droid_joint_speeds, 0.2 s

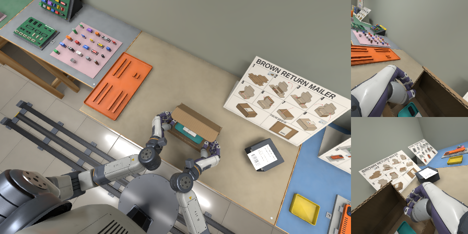R joints 6 16 -56 107 -54 -75 147, 501 -48 913, 80 39 -45, 47 -88 6, 4, tips 16 37 124, 21 60 125, 4 53 125, -12 52 122, -27 54 109. L joints -11 13 -32 116 -57 -64 137, 492 150 921, 84 -27 -46, -33 -94 -5, 4, tips 18 -37 124, 21 -56 125, 6 -56 125, -12 -51 120, -28 -53 109. Torso joints 789. Base. Camera 303 17 1645, 26 17 -95, 60 -80 2

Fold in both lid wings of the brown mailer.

[0.00, 0.00, 0.00, 0.00, 0.00, 0.00, 0.00, 0.96, -0.001, 0.003, 0.005, 0.000, -0.013, 0.006, 0.000, 0.021, 0.001, 0.000, 0.030, 0.000, 0.000, 0.030, 0.000, -0.09, 0.02, 0.01, -0.07, -0.16, 0.15, 0.18, 0.99, 0.000, 0.000, 0.000, 0.000, 0.000, 0.000, 0.000, 0.000, 0.000, 0.000, 0.000, 0.000, 0.000, 0.000, 0.000, -0.001, 0.000, 0.000, 0.00]
